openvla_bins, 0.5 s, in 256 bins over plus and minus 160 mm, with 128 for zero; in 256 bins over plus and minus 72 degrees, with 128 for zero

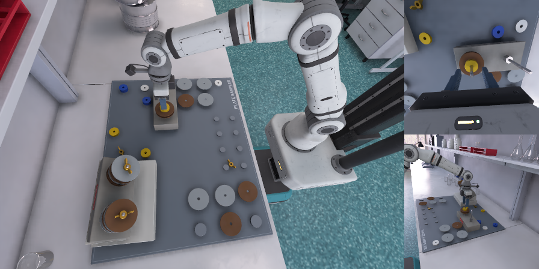R -146 -130 687, -11 45 89, -12 -89 43, 50. Base. Camera 710, 10 -45 -89

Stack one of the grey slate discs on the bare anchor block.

155 169 84 128 128 128 202 128 128 128
